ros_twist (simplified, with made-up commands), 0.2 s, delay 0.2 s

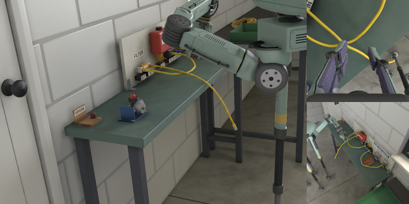R 347 -482 927, 29 -13 -95, -96 -1 -29, 40. Base. Camera 865 1191 1361, -17 -92 -35, -97 22 -9

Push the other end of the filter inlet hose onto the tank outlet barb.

twist: {linear: {x: -0.137, y: 0.082, z: -0.066}, angular: {x: 0.37, y: -0.34, z: -0.96}}
gripper: {position: 0.040}
cmd_vel: {linear: {x: 0.000, y: 0.000}, angular: {z: 0.00}}
